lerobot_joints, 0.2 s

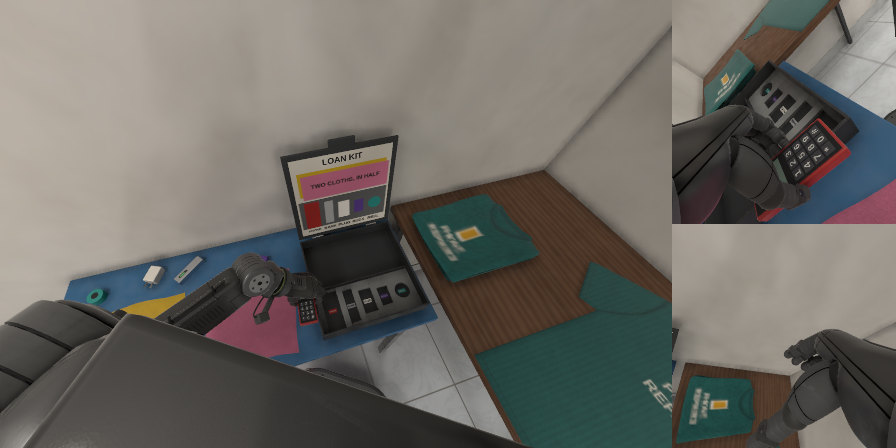R joints -25 147 55 74 117 -80 31, 530 -218 732, 0 0 -100, 100 0 0, 81, tips 13 -10 103, 18 89 104, 3 90 105, -11 90 102, -24 88 86. L joints -17 36 -18 123 46 -62 -35, 306 152 99, -2 3 -100, -45 89 4, 41, tips 13 -10 104, 17 -64 105, 3 -64 105, -10 -64 102, -23 -60 92. Torso joints 865. Base. Head 16 54. Camera 122 20 745, 56 16 -81, 28 -96 0
{"right_j1.pos": -25.2, "right_j2.pos": 146.7, "right_j3.pos": 55.4, "right_j4.pos": 74.1, "right_j5.pos": 117.4, "right_j6.pos": -79.9, "right_j7.pos": 31.3, "right_grip.pos": 100, "right_thumb_x.pos": 12.5, "right_thumb_y.pos": -10.4, "right_thumb_z.pos": 103.3, "right_index_x.pos": 17.7, "right_index_y.pos": 89.0, "right_index_z.pos": 104.3, "right_middle_x.pos": 3.3, "right_middle_y.pos": 89.6, "right_middle_z.pos": 105.3, "right_ring_x.pos": -10.5, "right_ring_y.pos": 89.9, "right_ring_z.pos": 102.2, "right_little_x.pos": -23.7, "right_little_y.pos": 87.8, "right_little_z.pos": 85.8, "left_j1.pos": -17.2, "left_j2.pos": 36.3, "left_j3.pos": -18.4, "left_j4.pos": 123.0, "left_j5.pos": 45.9, "left_j6.pos": -62.5, "left_j7.pos": -35.5, "left_grip.pos": 51, "left_thumb_x.pos": 13.1, "left_thumb_y.pos": -10.4, "left_thumb_z.pos": 104.5, "left_index_x.pos": 17.0, "left_index_y.pos": -63.9, "left_index_z.pos": 105.4, "left_middle_x.pos": 3.3, "left_middle_y.pos": -64.0, "left_middle_z.pos": 105.0, "left_ring_x.pos": -10.4, "left_ring_y.pos": -63.7, "left_ring_z.pos": 102.2, "left_little_x.pos": -23.0, "left_little_y.pos": -59.9, "left_little_z.pos": 91.7, "t1.pos": 865.1, "forward.pos": 0.0, "left.pos": 0.0, "turn_left.pos": 0.0, "pan.pos": 16.1, "tilt.pos": 54.5}

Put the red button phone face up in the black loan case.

{"right_j1.pos": -25.2, "right_j2.pos": 146.6, "right_j3.pos": 55.4, "right_j4.pos": 74.2, "right_j5.pos": 117.5, "right_j6.pos": -79.9, "right_j7.pos": 31.3, "right_grip.pos": 100, "right_thumb_x.pos": 12.5, "right_thumb_y.pos": -10.3, "right_thumb_z.pos": 103.3, "right_index_x.pos": 17.8, "right_index_y.pos": 89.0, "right_index_z.pos": 104.3, "right_middle_x.pos": 3.3, "right_middle_y.pos": 89.6, "right_middle_z.pos": 105.3, "right_ring_x.pos": -10.6, "right_ring_y.pos": 89.9, "right_ring_z.pos": 102.2, "right_little_x.pos": -23.7, "right_little_y.pos": 87.8, "right_little_z.pos": 85.8, "left_j1.pos": -12.8, "left_j2.pos": 27.8, "left_j3.pos": -24.3, "left_j4.pos": 118.3, "left_j5.pos": 36.7, "left_j6.pos": -62.6, "left_j7.pos": -31.9, "left_grip.pos": 32, "left_thumb_x.pos": 13.1, "left_thumb_y.pos": -29.2, "left_thumb_z.pos": 101.2, "left_index_x.pos": 17.6, "left_index_y.pos": -52.4, "left_index_z.pos": 103.3, "left_middle_x.pos": 3.6, "left_middle_y.pos": -58.7, "left_middle_z.pos": 103.7, "left_ring_x.pos": -10.7, "left_ring_y.pos": -60.6, "left_ring_z.pos": 101.5, "left_little_x.pos": -23.0, "left_little_y.pos": -59.7, "left_little_z.pos": 91.7, "t1.pos": 865.1, "forward.pos": 0.0, "left.pos": -0.1, "turn_left.pos": 0.0, "pan.pos": 16.0, "tilt.pos": 54.4}
